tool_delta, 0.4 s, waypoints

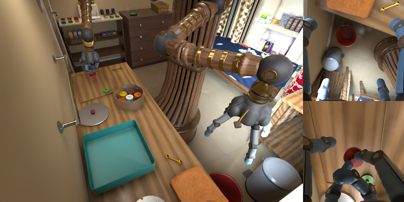R -447 682 1078, -14 99 4, 95 14 -29, 19, tips 0 -64 179, 15 0 179, 0 -26 113, -15 0 178. L 335 514 385, 1 100 0, -100 1 0, 195, tips 0 110 179, 110 0 179, 0 -110 179, -110 0 179. Base. Camera 798, 1 67 74, 100 -1 0

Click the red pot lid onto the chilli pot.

R456584477500497476501t500500500i496500498m500500500r504499499 L500500500500500500500 B500500500
